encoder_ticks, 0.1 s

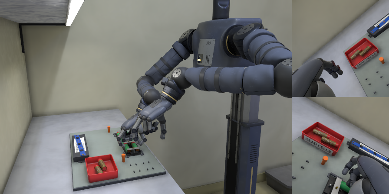R joints 46 17 -81 101 11 -78 88, 476 38 43, 1 19 -98, 100 -2 1, 37, tips 15 11 112, 15 82 113, 7 44 74, -10 39 64, -21 39 58. L joints 53 66 -72 130 34 -70 69, 462 224 154, 1 0 -100, -100 1 -1, 72, tips 15 -4 124, 23 -90 125, 6 -90 125, -10 -40 66, -21 -39 59. Torso joints 794. Base. Camera 716 955 477, -30 -92 -23, -95 31 -1
2567,2240,1122,3200,2177,1160,3048,37,15,11,112,15,82,113,7,44,74,-10,39,64,-21,39,58,2656,2799,1224,3525,2439,1248,2834,72,15,-4,124,23,-90,125,6,-90,125,-10,-40,66,-21,-39,59,794,0,0,2048

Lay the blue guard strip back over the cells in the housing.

2598,2261,1139,3184,2222,1185,3019,28,15,15,111,15,81,113,7,44,74,-10,41,66,-21,39,60,2656,2797,1224,3523,2439,1248,2834,71,15,-4,124,23,-91,125,6,-90,125,-10,-41,66,-21,-39,59,794,0,0,2048
